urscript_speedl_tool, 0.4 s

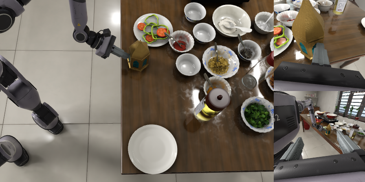R -416 688 21, 48 7 88, 86 -24 -45, 94. L 9 982 555, 87 45 -22, -30 13 -94, 0. Camera 1825, 6 93 37, 100 -6 0

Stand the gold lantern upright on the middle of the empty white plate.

speedl(in_tool([0.000, 0.000, 0.000, 0.00, 0.00, 0.00]), a=5) # right
rq_move(0) # right
speedl(in_tool([-0.064, -0.060, -0.033, -0.10, 0.08, -0.32]), a=5) # left
rq_move(70) # left
